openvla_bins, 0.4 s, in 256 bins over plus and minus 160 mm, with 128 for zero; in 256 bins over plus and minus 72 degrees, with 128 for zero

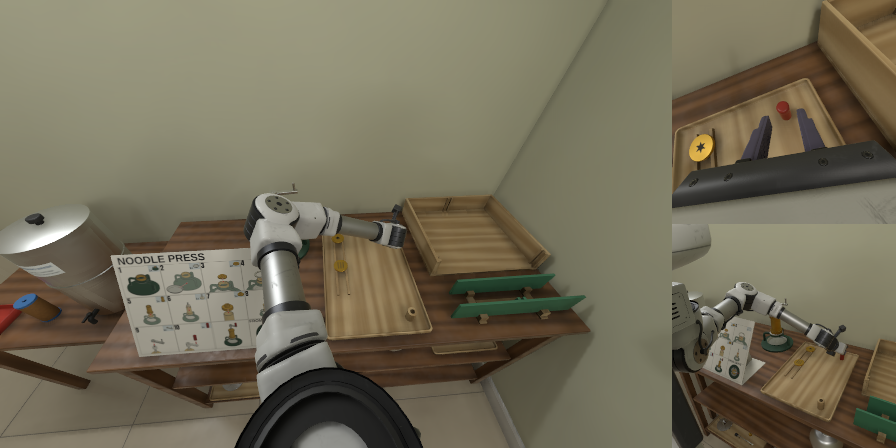R 185 28 873, 8 -3 100, 99 8 -8, 36. Base. Camera 704, 0 -73 -69

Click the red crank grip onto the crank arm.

128 130 154 128 128 128 84 128 128 128
